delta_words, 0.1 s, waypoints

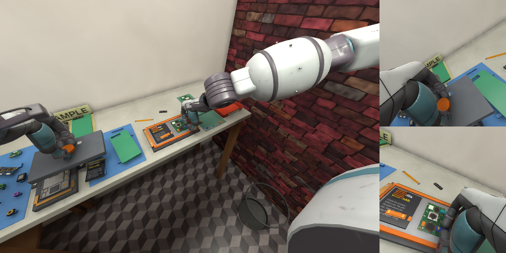R -8 415 424, -13 99 -8, -42 2 91, 0, tips 24 45 133, 27 69 135, 9 54 90. L -360 311 225, 1 100 3, 53 2 -85, 28, tips 21 -35 154, 34 -83 155, 9 -83 154. Base. Camera 429, 0 70 71, 100 0 0

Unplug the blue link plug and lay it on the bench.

R up 7 tipaway 0t500503499i500498499m500500495 L right 0 close 16t501491498i499506499m500504499 B500500500
